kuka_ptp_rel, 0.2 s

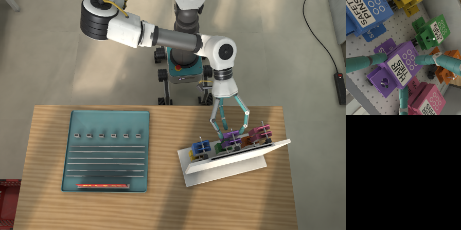R joints 124 23 -112 117 58 -67 -23, 694 52 251, 72 11 -68, -46 81 -36, 55, tips 0 -36 199, 24 14 198, -32 19 200. Torso joints 269. Base. Camera 890 -166 1139, -30 3 -95, 10 100 0

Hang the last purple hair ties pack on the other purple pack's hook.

PTP_REL {A1 -0.26, A2 -0.14, A3 -0.03, A4 -0.64, A5 -0.08, A6 0.25, A7 -0.36}
GRIP(39.4)
